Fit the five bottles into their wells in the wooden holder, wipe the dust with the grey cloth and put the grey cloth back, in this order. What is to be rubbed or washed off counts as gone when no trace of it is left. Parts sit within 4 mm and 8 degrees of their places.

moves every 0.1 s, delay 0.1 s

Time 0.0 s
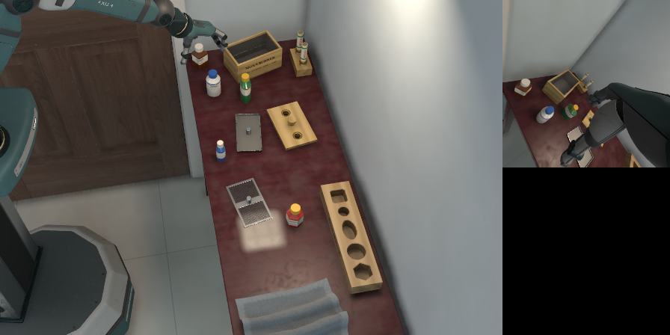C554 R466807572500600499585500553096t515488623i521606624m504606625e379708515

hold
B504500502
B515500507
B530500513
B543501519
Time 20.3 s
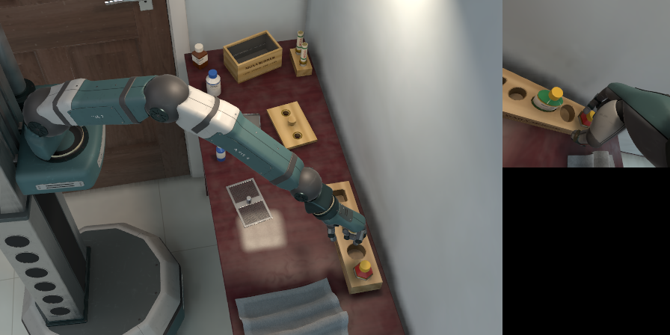C554 R555838445499600493598500481024t515519624i515574625m507543573e457741469

R458498547500494501500
R457498547500494501500
R457497547501494501500
R458498547500493501500
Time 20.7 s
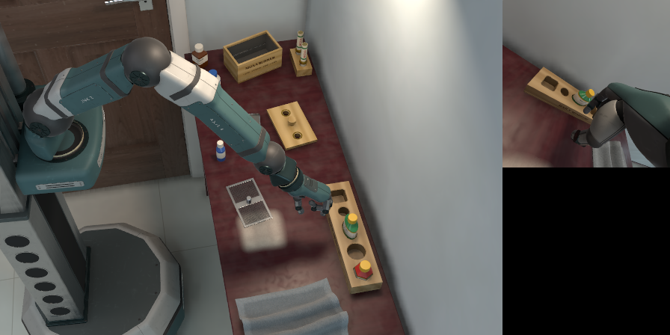C554 R536837464500600493599500490024t515519624i515574625m506543574e448723478

R458499548500492501500
R457500548500492501500
R457501548500491501500
R458501548500490501500
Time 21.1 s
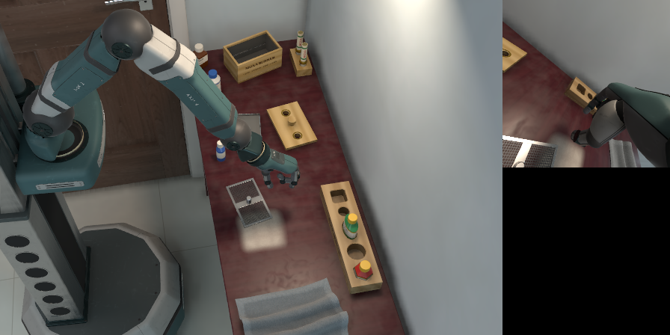C554 R517836484501600493600499502024t515519624i515574625m506543574e439712486

R458502548500490501500
R458504548501489501500
R458505549500488501500
R458505549500487501500
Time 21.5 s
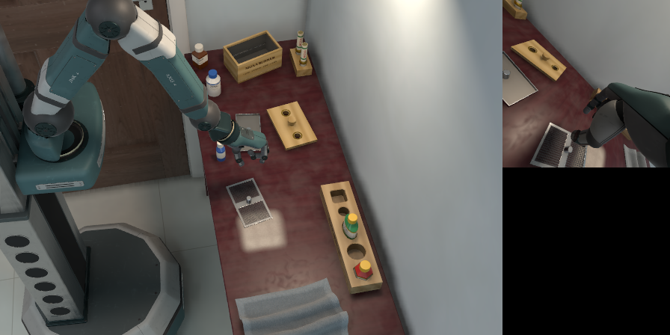C554 R498837504502600493598500518024t515519624i515574625m506543574e431706494

R460506546501487500500
R464508542501488500500
R473510533501491501500
R482511523500493501500
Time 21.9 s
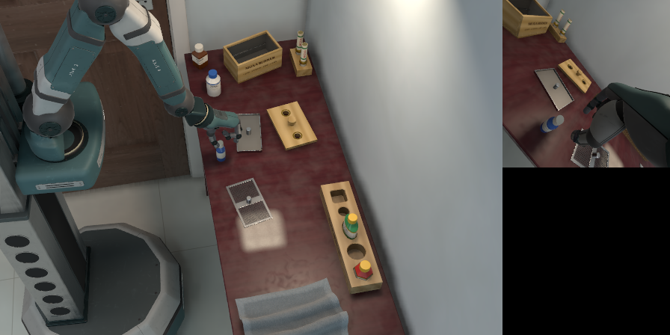C554 R481840521503600493593499536024t515519624i515574625m506543574e426704502

R491507513
R497503506
hold
R500500501
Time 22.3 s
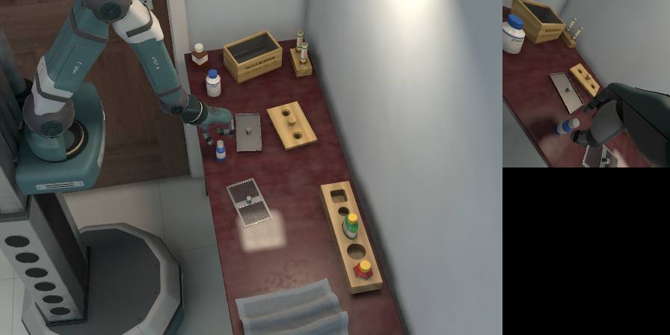C554 R478843525503600493592500540024t515519624i515574625m506543574e427705506

hold
hold
R500507501500500500500t500505500i500496500
R500514501
R500515500i500496500
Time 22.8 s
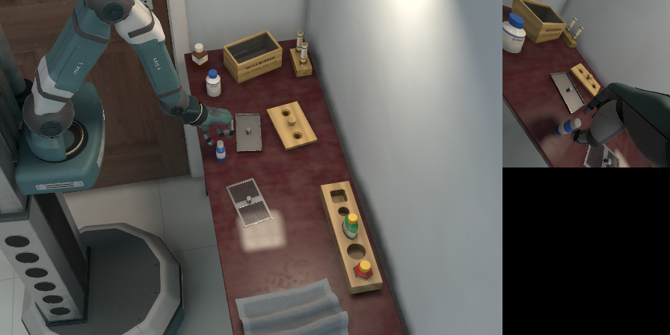C554 R478845526503600493592500540021t515522624i515572625m507543574e429706507

R500512500t500504500i500496500
R500507500i500496500
Rt500504500i500496500
Rt500504500i500496500
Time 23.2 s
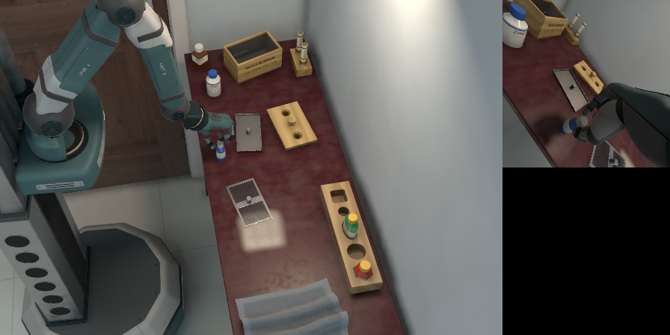C554 R478849526503600493592500540014t515526624i515568625m507543574e433710508

Rt500504500i500496500
Rt500504500i500496500
R500499499t500504500i500496500
R502494499t500504500i500495500
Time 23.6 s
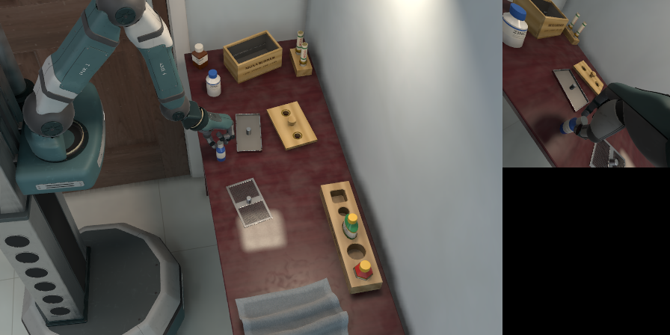C554 R478849526503600493592500540007t515531624i515563625m507543574e434710508

R505488497500501500500t500501500i500497500
R511483493500503500500t500503499i501497499
R519480488500505500500t500507498i501493498m500500497
R530482481500507500500t501510497i502491497
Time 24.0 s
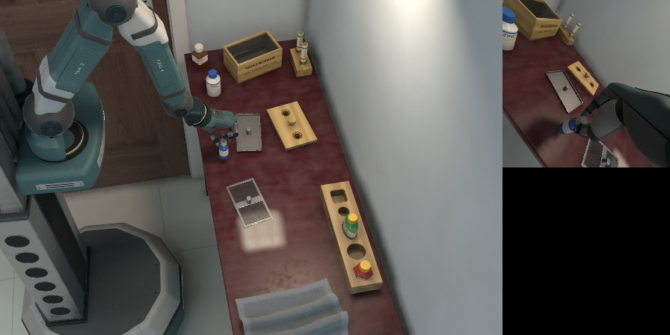C554 R481843523502600493593500537005t515532624i516561626m507543574e430707506

R539485475500509500500i501491497m500500497
R545489471500509500500t501511497i501490497m500500497
R549491468500509500500m500500497
R551492466500509500500m500500497
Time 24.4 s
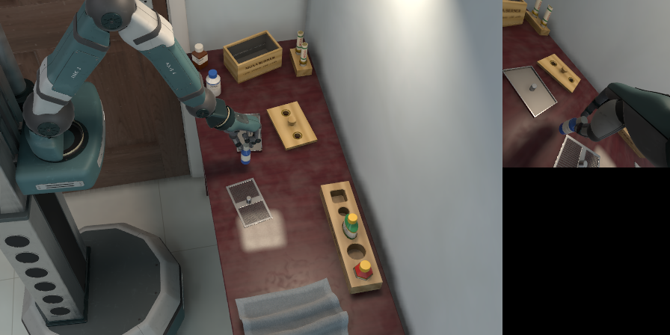C554 R499837513501600493597501525004t515533624i516560625m507544570e430706500

R551493466500508499500m500500497
R551494466500507499500
R550495466500507499500t501510497m500500497
R550496466500506499500
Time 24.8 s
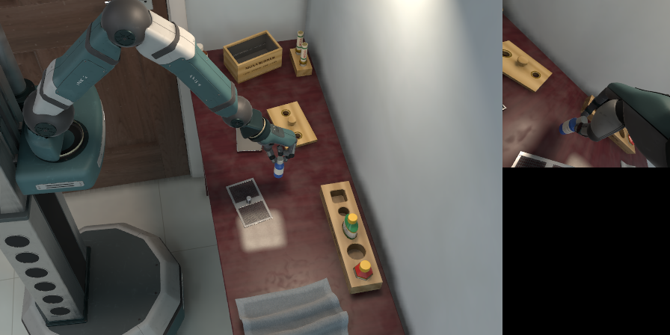C554 R522834499500600493599501513004t515533624i515560625m507544566e438711494

R550498466500506500500
R549499468500505500500m500501498
R546500470500504499500
R540501473500504499500
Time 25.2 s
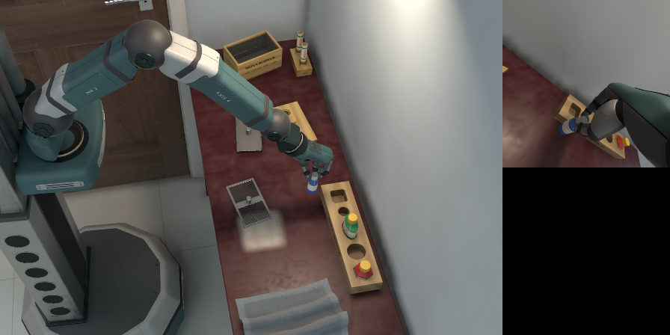C554 R544833486499600493600501504004t515533624i515561625m507544564e448721489

R535502477500503499500
R528504482500502499500
R521505486500502499500
R514504490
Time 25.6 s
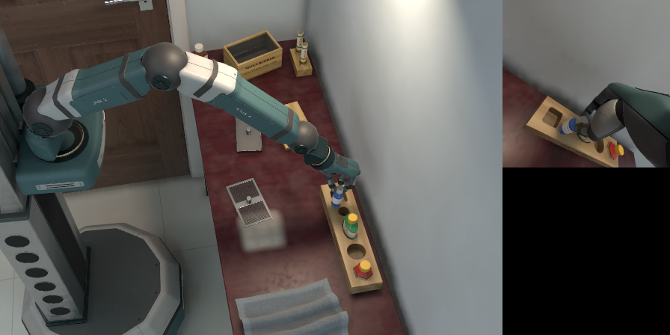C554 R558835477499600493600501499004t515533624i515561625m507545563e455733484

R509502494
R504501497
R501500499500500499500
hold
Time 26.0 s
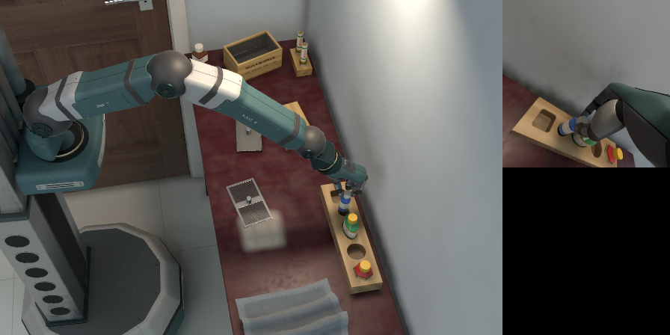C554 R561836474499600493600501498004t515533624i515561625m507545563e458737483

hold
R500503499500500499500
R501506498499500498500
R501507498
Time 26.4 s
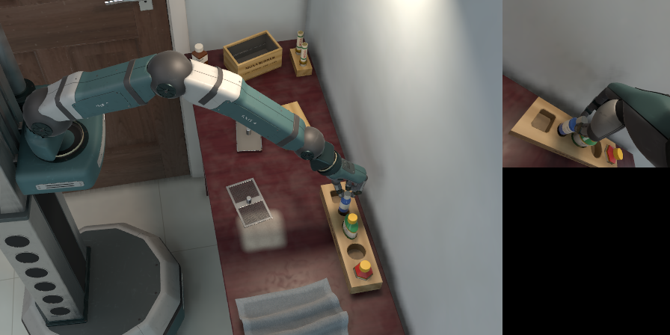C554 R561837474501600493600499498004t515533624i515561625m507545563e458737483

R500507499
R499508500
R499509500
R500512500
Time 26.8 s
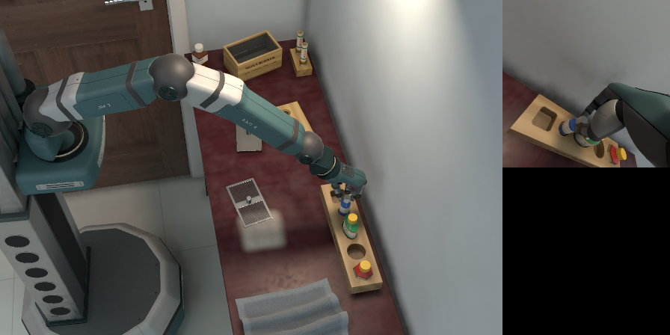C554 R562840474502600492600498498004t515533624i515561625m507545563e459739483

R500515500
R500514500
R500509500
R500505500
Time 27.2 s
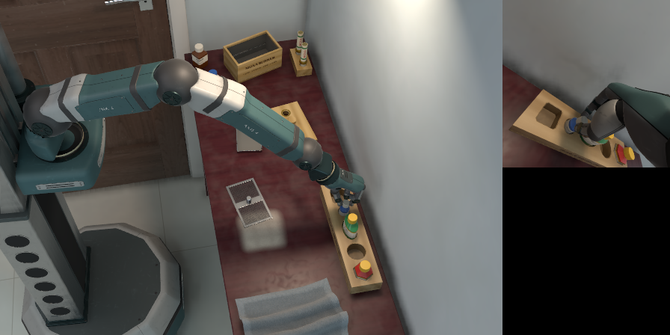C554 R562846474502600492600498498004t515533624i515561625m507545563e460742482

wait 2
R500501500t501505499i501495499
R500500500t500499500i500499500
R500499500t500498500i500502500
R500498501500500500500t500496500i500504500
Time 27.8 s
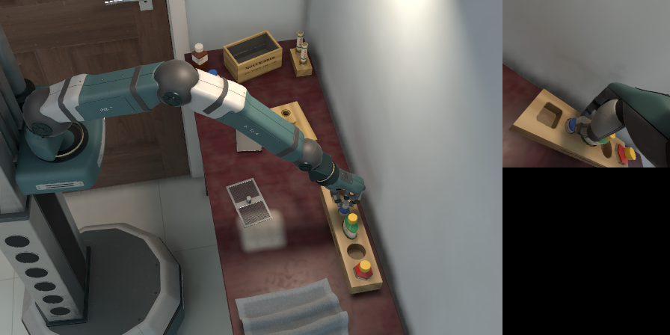C554 R562846474502600492600498498006t515532624i515561626m507545563e460743482

R498493503t500490500i500511500m500500502
R495487506500499500500t500485500i500516500m500499505
R489485515500498500500i500512500m500500506
R483485525501497500500m499500506
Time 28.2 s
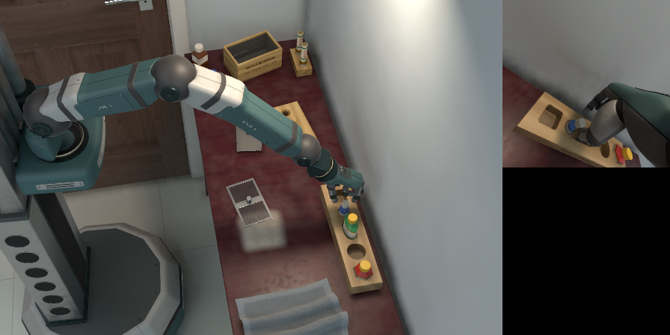C554 R560842476502600492600498499025t515520624i515575626m507544567e459740483

R476488536502497500500m499500506
R470492544503496501500
R467494548503496501500
R467495549504496501500m500500501
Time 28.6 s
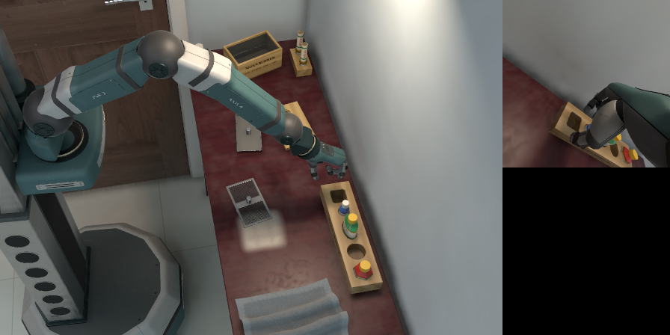C554 R548838492502600495600498505030t515516624i515578626m506544573e453729489

R467496549504497501500
R467496549504496501500
R467496549504496501500
R467496550504495501500
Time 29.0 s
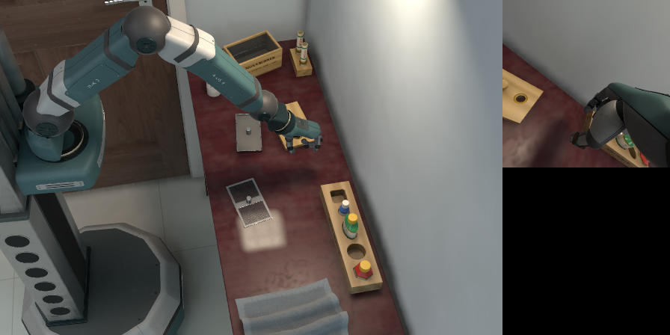C554 R534836513502600501599498510031t515515624i515578626m506544574e446720498

R467497550504495501500
R467498550504495501500
R467498551504494502500
R467498551504494502500
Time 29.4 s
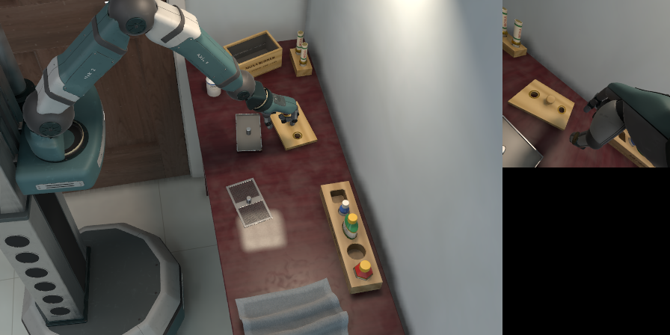C554 R519835534500600507598498518031t515515624i515578626m506544574e439714506

R467499550504493501500
R467500550504493501500
R466500551504493502500
R466500551504493502500
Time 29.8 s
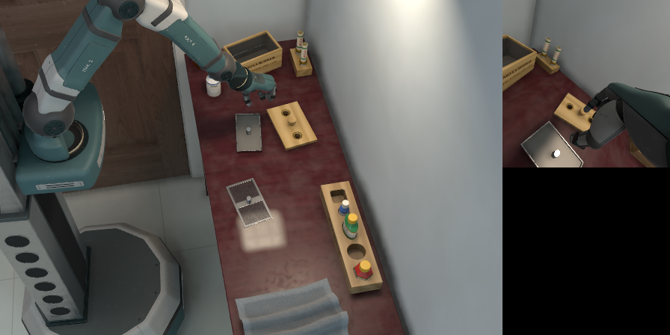C554 R504834555497599512596499528031t515515624i515578626m506544574e433712514

R466501551504493502500
R466502550504493502500
R466502550504492502500
R465502551504492502500
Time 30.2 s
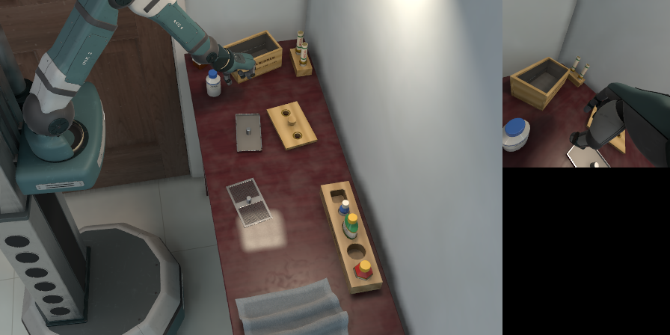C554 R489835577493598517592500538031t515515624i515578626m506544574e428711523

R466502550504492502500
R466503550503492502500
R466504551502491502500
R466504550502490501500
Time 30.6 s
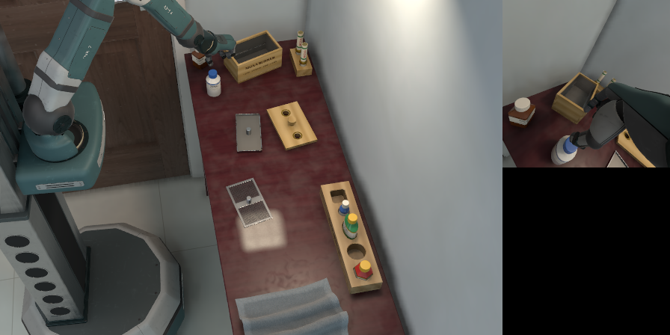C554 R475836598488597520587500549031t515515624i515578626m506544574e423713532

R467505546501490500500
R471506542501491500500
R478508532501493500500
R485509521500496500500
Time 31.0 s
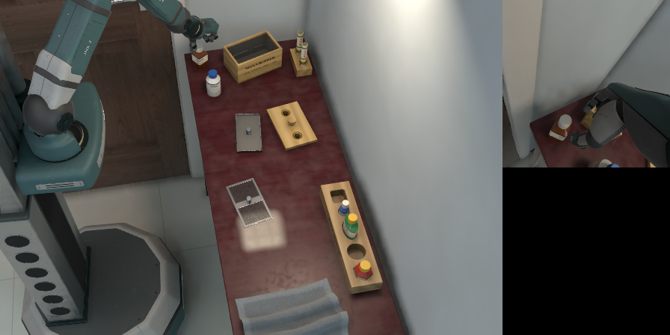C554 R462839617485597519579500561031t515515624i515578626m506544574e418718542

R492506510
hold
R499500500501500500500
hold
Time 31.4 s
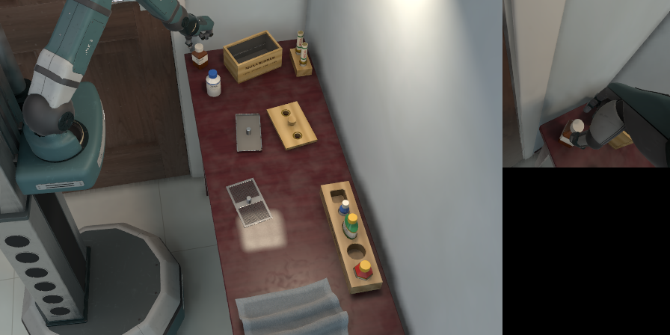C554 R459841621485597519578500563031t515515624i515578626m506544574e418721546

R500499500500500500500
hold
hold
R500507500t500505500i500494500
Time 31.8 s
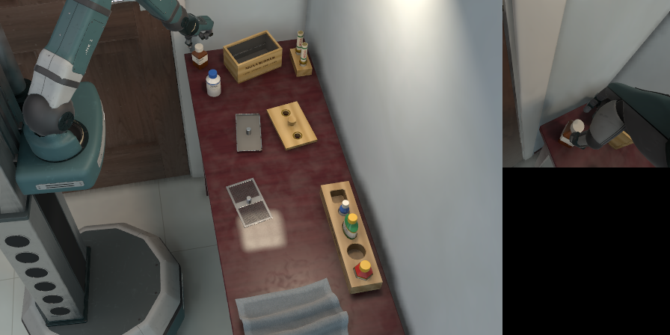C554 R458841621485597519578500563031t515515624i515578626m506544574e417720545

R500514500
R501515500t500505500i500494500
R500513499t500504500i500494500
R500507499t500504500i500494500
